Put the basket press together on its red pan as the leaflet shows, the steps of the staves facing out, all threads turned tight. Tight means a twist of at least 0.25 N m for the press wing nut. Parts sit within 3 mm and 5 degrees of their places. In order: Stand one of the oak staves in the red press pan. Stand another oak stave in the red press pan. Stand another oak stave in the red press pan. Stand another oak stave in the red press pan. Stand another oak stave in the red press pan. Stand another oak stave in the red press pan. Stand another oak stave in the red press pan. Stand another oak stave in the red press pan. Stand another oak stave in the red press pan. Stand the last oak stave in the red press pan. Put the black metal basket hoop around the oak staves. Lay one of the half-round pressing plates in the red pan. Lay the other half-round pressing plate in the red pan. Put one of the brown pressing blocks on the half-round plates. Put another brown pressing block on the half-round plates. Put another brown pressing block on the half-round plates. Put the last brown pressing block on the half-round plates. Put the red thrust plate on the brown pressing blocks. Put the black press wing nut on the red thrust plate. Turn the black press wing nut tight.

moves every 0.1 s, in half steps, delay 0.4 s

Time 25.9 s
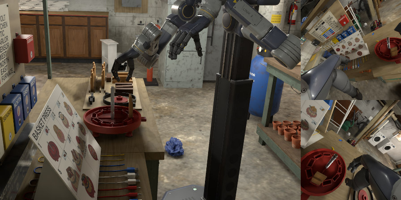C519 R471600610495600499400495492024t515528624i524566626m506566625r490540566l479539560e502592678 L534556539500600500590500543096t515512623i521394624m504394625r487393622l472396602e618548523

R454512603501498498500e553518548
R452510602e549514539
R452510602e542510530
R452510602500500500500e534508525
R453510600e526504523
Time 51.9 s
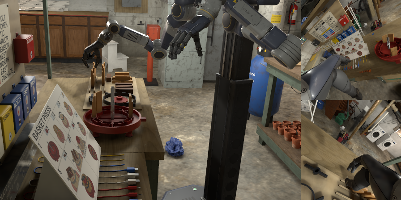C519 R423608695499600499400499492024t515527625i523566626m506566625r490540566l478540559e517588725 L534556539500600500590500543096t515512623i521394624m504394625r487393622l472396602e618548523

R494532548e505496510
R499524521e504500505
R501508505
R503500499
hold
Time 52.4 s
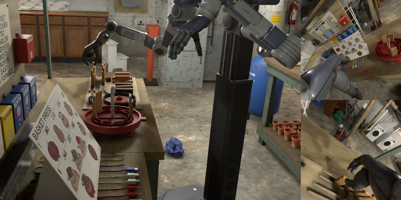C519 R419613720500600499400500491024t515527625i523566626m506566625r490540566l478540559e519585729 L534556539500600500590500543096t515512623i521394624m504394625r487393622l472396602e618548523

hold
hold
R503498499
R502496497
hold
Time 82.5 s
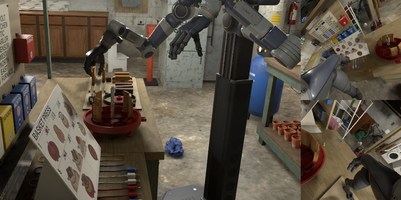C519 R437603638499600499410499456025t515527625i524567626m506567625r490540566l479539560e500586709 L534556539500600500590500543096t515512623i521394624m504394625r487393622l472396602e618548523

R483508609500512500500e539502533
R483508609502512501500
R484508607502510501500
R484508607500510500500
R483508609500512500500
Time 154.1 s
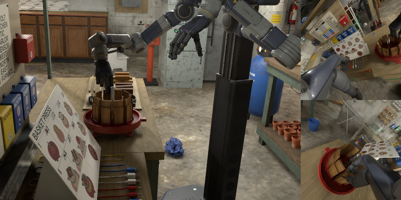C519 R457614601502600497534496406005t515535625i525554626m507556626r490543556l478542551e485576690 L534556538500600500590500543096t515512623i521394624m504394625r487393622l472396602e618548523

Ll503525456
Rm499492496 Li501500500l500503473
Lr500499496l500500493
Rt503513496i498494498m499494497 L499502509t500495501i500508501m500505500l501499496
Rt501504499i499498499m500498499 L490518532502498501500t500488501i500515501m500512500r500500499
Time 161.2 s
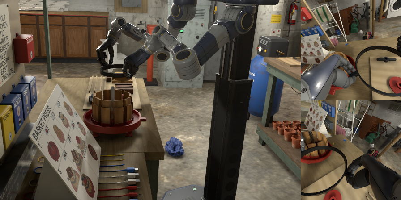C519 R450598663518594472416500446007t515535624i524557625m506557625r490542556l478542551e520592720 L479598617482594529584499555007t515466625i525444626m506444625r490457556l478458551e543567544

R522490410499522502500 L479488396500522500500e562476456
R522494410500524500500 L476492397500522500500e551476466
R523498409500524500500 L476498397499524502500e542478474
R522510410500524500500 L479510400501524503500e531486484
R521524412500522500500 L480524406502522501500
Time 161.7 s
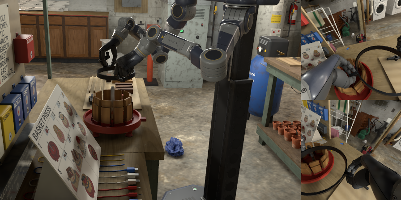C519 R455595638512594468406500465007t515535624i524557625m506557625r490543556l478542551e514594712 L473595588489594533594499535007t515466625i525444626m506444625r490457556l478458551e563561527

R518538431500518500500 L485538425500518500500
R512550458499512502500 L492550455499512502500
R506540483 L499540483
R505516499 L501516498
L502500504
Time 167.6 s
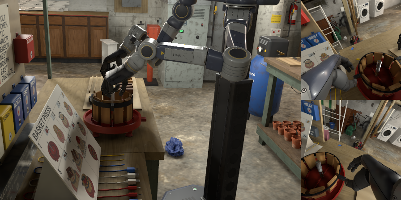C519 R459599619499595467400498495027t515526625i524568625m506568625r490540566l479539559e509595700 L472596555495595531599500515028t515475625i524431625m506432625r491460566l479461560e576557521

R490494601508520502500e544510520 L589454477487488494500e568468492
R489492603508520502500e542508516 L591460478487488494500e572470497
R489492603509522501500e537506513 L593464477487488494500e576472502
R489494603507522500500e532504512 L593466477487488494500e579472508
R489492603506520501500e528502512 L593466477487488494500e581472514
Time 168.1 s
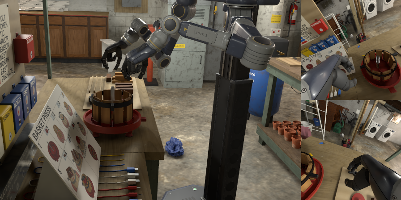C519 R456596646491596473401495514027t515526625i524568625m506568625r490540566l479539559e521598707 L493579550494598520597501525028t515474625i524431625m506432625r491460566l479461560e593547517

R489492603508520502500e522500513 L593466477487488494500e582474519
R490494601509522501500e517498515 L593466477488488493500e582476526
R489492603507522500500e513496517 L583470478490488494500e571480529
R487492602507520500500e509494520 L567476482491490495500e556486527
R487492602509520501500e505492522 L541484490e534490518
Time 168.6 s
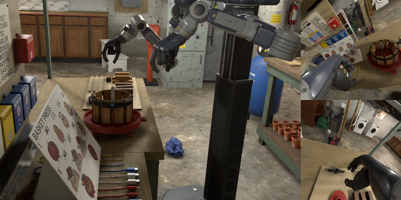C519 R452594675486597482406492532027t515526625i524568625m506568625r490540566l479539559e530600710 L519570543496600506593501536028t515474625i524431625m506432625r491460566l479461560e616540520

R487494602509522501500e504490524 L516494496
R487494602507522500500e502488527 L504498500498500499500
R490492601507520500500e500486528
R490492601507520500500e497486528
R490492601507520500500e495482527
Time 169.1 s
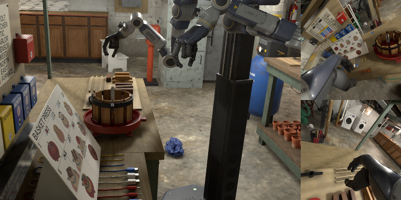C519 R448592703483598492414489550027t515526625i524568625m506568625r490540566l479539559e533598716 L533564539500600500590500543028t515474625i524431625m506432625r491460566l479461560e629537527

R492492591507518500500e493482526 L502500501
R493494573505516499500e494484522
R495496546503510499500
R499496518502504501500
hold
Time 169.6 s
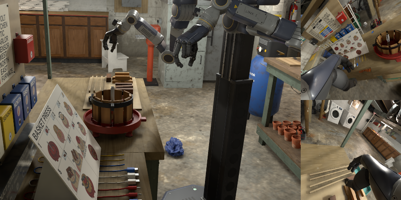C519 R444591730483599501424486564027t515526625i524568625m506568625r490540566l479539559e532593724 L533564539500600499590500543028t515474625i524431625m506432625r491460566l479461560e629536527

hold
hold
hold
R502500501
hold
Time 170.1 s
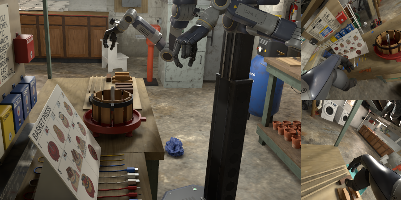C519 R443590736484599504427486567027t515526625i524568625m506568625r490540566l479539559e531592725 L533565539500600499590500543028t515474625i524431625m506432625r491460566l479461560e629536526

R503500499
R503500499
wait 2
Rt509494500i497505501m498491501r500497503l501498503
Rm498484493r499501509l500501508
Rt508495500m499484493r499502509l499501508
Rm500485492r498503510l498502508
Rm501486490r499504510l498503508
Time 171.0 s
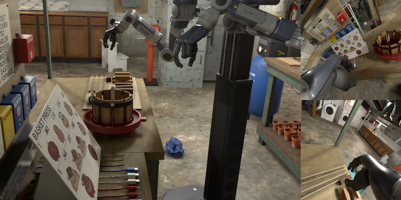C519 R443590736484599504428485567027t515526625i524568625m506568625r490540566l479539559e532592725 L533565539500600499590500543028t515474625i524431625m506432625r491460566l479461560e629536527

Rm500487490r499505510l499504508
Rm501488489r500506510l499505508
Rm500489488r500507509l500506508
Rm500490488r500508509l500506508
Rm500492488r500509509l500507507
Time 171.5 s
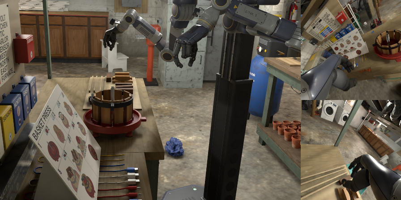C519 R443590736484599504428485567023t525520625i521572626m505543613r489543581l477541572e532592725 L533565539500600499590500543028t515474625i524431625m506432625r491460566l479461560e629536527

Rm500495491r500510508l499508507
Rm500498493r499510507l499509506
Rm500500494r499511507l499509506 B500501500
Rm500501495r499512506l499510505 B502507496
Rm500501495r500513505l499511504 B506519490
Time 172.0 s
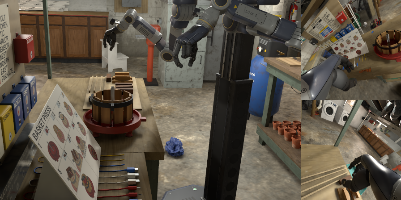C519 R443590736484599504427485567015t525520625i521572626m505527595r488555596l477550585e532592725 L533565539500600499590500543028t515474625i524431625m506432625r491460566l479461560e629536527

Rm500501495r500513504l498511504 B510533484
Rm500501495r499514503l498511503 L504504486503500499500 B513545478
Rm500502495r499514502l498512502 B515553474
Rm500502495r499515501l498512501 B516557472
Rm500502496r499515500l498512500 B517557472
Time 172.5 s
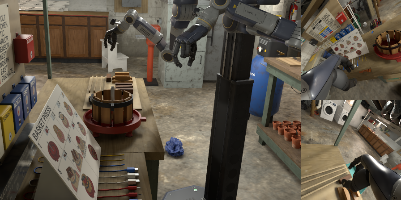C519 R445591735484599503429486569015t525520625i521572626m505527585r487573606l475566593e535592719 L532564536500600499591500541028t515474625i524431625m506432625r491460566l479461560e627537517

Rm500502496r499515499l497513499 B516553473
Rm500502496r499512499l497513498 B514546477
Rm500503496r499509500l498510499 B510536482
Rm500503496r499507501l499507499 B507524488
Rm500503496r500506501l499505500 B503510494
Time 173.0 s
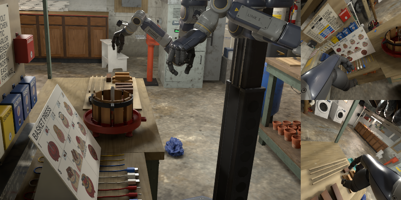C519 R460590715484599506436485575016t525520625i521572626m505530577r486596609l471584596e547592692 L526565509500600500595500532028t515474625i524431625m506432625r491460566l479461560e617536483

Rm500503496r500506500l499505500
Rm500503496r500506500l499505500
Rm500503496r500506500l499505500
Rm500503497r500505500l499505499
Rm500504497r500505500l499505499
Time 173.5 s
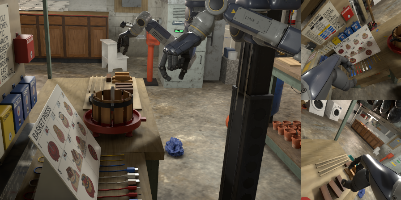C519 R465590707484599507440485579019t525519625i521572626m505534571r485610610l468599595e551592682 L521565497500600500596499527028t515474625i524431625m506432625r491460566l479461560e613536470

Rr499505500l499505499
Rr499505499l499504499
Rr499505499l499504499
Rr500506499l499504498
R502502504r500505499l499504498
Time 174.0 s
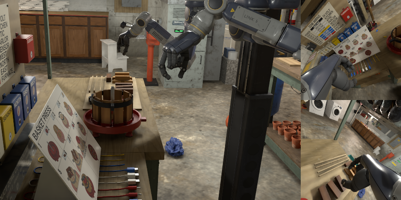C519 R465590708484599506440485579022t525520625i521572626m505540565r485620609l466607594e551592683 L521565499501600500596499527028t515474625i524431625m506432625r491460566l479461560e613536470

R503512523501504498500r500505498l499504498e495510485
R503526546503510499500r499506498l499504498e496514479
R504540566504514498500r499505498l499504498
R506546583505516496500r499505498l499504498
R505548587507518497500r500506496l499504497
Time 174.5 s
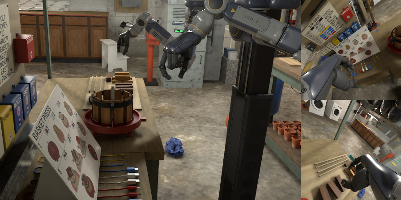C519 R465591709484599506440485579022t525519625i521572626m505541564r484628608l465614592e550593681 L521564499500600500596500527028t515474625i524431625m506432625r491460566l479461560e613536470

R504548586505518499500l499504496
R504548586505516499500r500505496l499503497
R504548586507516497500r500504497l499502498e495486520
R505548585505518496500r499504497e490482524
R504548586505518496500r499504497e483480525
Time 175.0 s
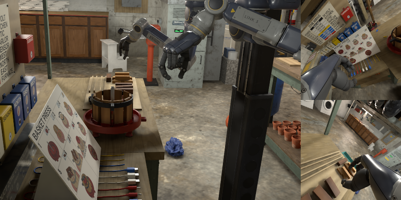C519 R466602729489599512452484586022t525520625i521573626m505541564r483638603l463620588e550594681 L521565499500600500596500527028t515474625i524431625m506432625r491460566l479461560e613536470

R504550586505518499500e478478524
R505550585505518499500r500501499
R504552582505516496500
R503554577505516496500
R503550560505512499500
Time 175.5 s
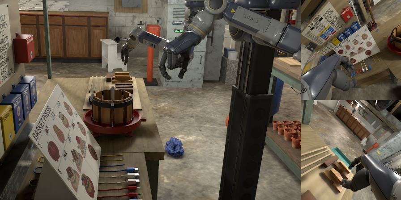C519 R466616753495598517465482592022t525520625i521573626m505541564r482645598l462623585e546589687 L521565499500600500596500527028t515474625i524431625m506432625r491460566l479461560e613536470

R501544540504508500500
R501526522
R500506507502502501500
hold
hold
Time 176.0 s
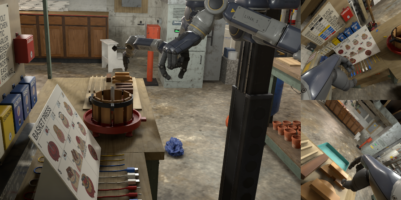C519 R467631773501598520477480595022t525520625i521573626m505541564r482645598l462623585e537582692 L521565499500600500596500527028t515474625i524431625m506432625r491460566l479461560e613536470

hold
hold
R504512498
R506526494501500498500
R503530495
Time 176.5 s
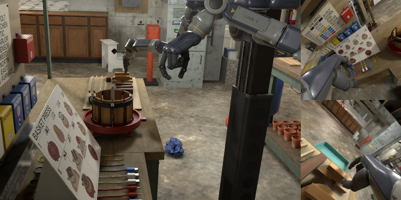C519 R466633775501598521479479595022t525520625i521573626m505541564r482645598l462623585e536581692 L521565499500600500596500527028t515474625i524431625m506432625r491460566l479461560e613536470

R501526498
R503514499
hold
R503498499
hold
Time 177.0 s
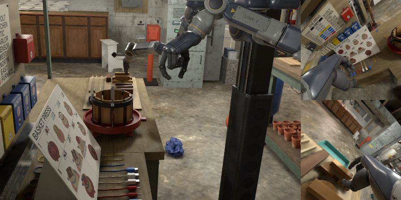C519 R467639774502598522478479595022t525520625i521573626m505541564r482645598l462623585e535581691 L521565499501600500596500527028t515474625i524431625m506432625r491460566l479461560e613536470

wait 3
R500496500
hold
R503498499
hold
hold
Rt500506500i501491501
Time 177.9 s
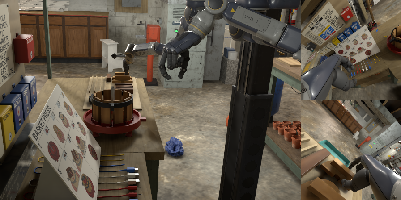C519 R466640774501598522478479595022t525520625i521573626m505541564r482645598l462623585e534581691 L521565499501600500596500527028t515474625i524431625m506432625r491460566l479461560e613536470

Rt499521500i501492501
Rt499520499i501491500
Rt499514499i500488498
Rt500507499i499488498
Rt500513495i499487497
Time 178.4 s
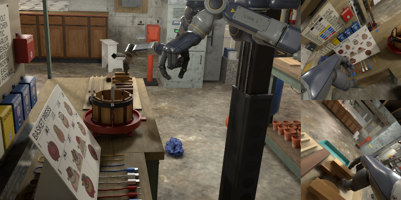C519 R467640774502598522478479595013t525526625i522567627m505541564r482645598l462623585e534581691 L521565499500600500596500527028t515474625i524431625m506432625r491460566l479461560e613536470

Ri499487496
Rt499515495
Rt499518493
Rt499521492
Rt501523491i499487497
hold
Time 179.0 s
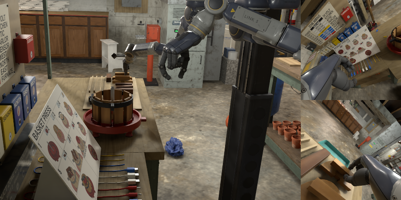C519 R467640774502598522478479595002t524535625i522563627m505541564r482645598l462623585e534581691 L521565499501600500596500527028t515474625i524431625m506432625r491460566l479461560e613536470

R501494498
R501470498
R502442497500498500500e521500508
R503416488500494500500e530502509
R502400478499490502500e530504504
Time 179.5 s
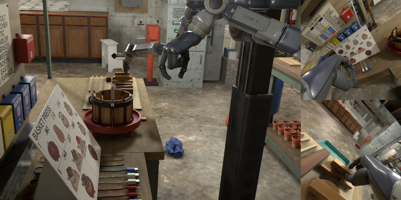C519 R467640774502598522478479595000t523540624i523567628m505541564r482645598l462623585e535582691 L521565499500600500596500527028t515474625i524431625m506432625r491460566l479461560e613536470

R501398461499482502500e533510499
R500406446500476500500e535514496
R499426432500470500500e538518488
R498444422499464502500e536524480
R499466417499462502500e526534464
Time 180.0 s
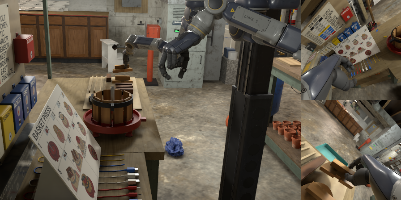C519 R466620771500598522473479594000t523541624i523568628m505541564r482645598l462623585e542583692 L521564499501600500596500527028t515474625i524431625m506432625r491460566l479461560e613536470

R499480417499462502500e514540450
R498486419499462502500e505540442
R498488419499464502500e500536442
R499490420499464502500e498532445
R498490422499462502500e505524454
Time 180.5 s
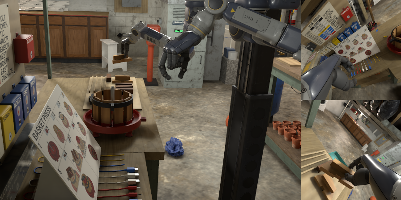C519 R466605751492597521446478581000t523541624i523568628m505541564r482645597l462623585e550591685 L521565499501600500596500527028t515474625i524431625m506432625r491460566l479461560e613536470

R498490422499462502500e507518462
R500490423499464502500e504516463
R498490422499464502500e503514469
R498490422497462501500
R498490422497462501500
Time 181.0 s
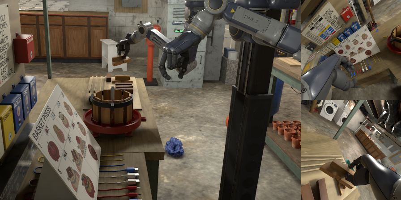C519 R465602728484597517421477557000t523541624i523568628m505541564r482645597l462623585e551599671 L521565499501600500596500527028t515474625i524431625m506432625r491460566l479461560e613536470

R498490422497464501500
R498490422497464501500
R497490421499462502500
R497490421499462502500
R498490422497464501500
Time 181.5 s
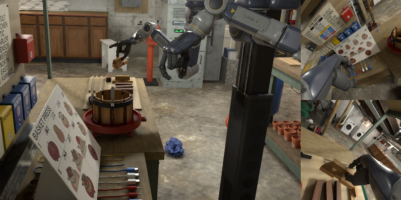C519 R464600707478597510407476527000t523541624i523568628m505541564r482645597l462623585e553602664 L521565499501600500596500527028t515474625i524431625m506432625r491460566l479461560e613536470

R497490423497464501500
R497490423497462501500e500498507
R497490423497462501500e498496511
R497490423497464501500e494496510
R497490421497464501500e491496511
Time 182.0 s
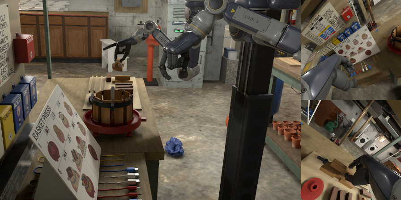C519 R463597684476597501403476493000t523541624i523568628m505541564r482645597l462623585e553602661 L521565499501600500596500527028t515474625i524431625m506432625r491460566l479461560e613536470

R496490422497464501500
R496490422497462501500
R497490423497462501500
R497490423497464501500
R496490422497464501500
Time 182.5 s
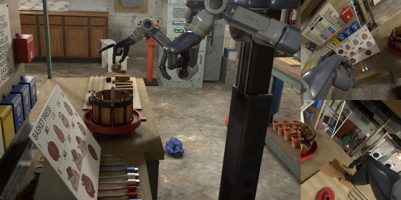C519 R462595662476597491412475461000t523541624i523568628m505541564r482645597l462623585e551601664 L521565499500600500596500527028t515474625i524431625m506432625r491460566l479461560e613536470

R496490422496464500500
R496490422496464500500
R496488422497464501500e458480523
R496488422497464501500e453478523
R496490422498462499500
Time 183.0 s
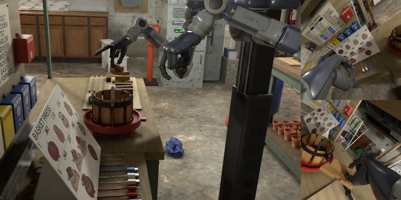C519 R461592640481597482431474433000t523541624i523568628m505541564r482645597l462623585e543599669 L521565499500600500596500527028t515474625i524431625m506432625r491460566l479461560e613536470

R497490421497462501500
R497490421497464501500
R496490422498464499500
R494488421498464499500
R494488421497464501500
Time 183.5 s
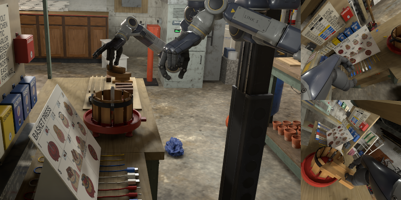C519 R460590618490596475458473413000t523541624i523568628m505541564r482645597l462623585e530593673 L521565499500600500596500527028t515474625i524431625m506432625r491460566l479461560e613536470

R496492422497464501500
R497494421498464499500e436462471
R497500421498464499500e438460463
R496506425497466501500e445466452
R497520440497472501500e461478456
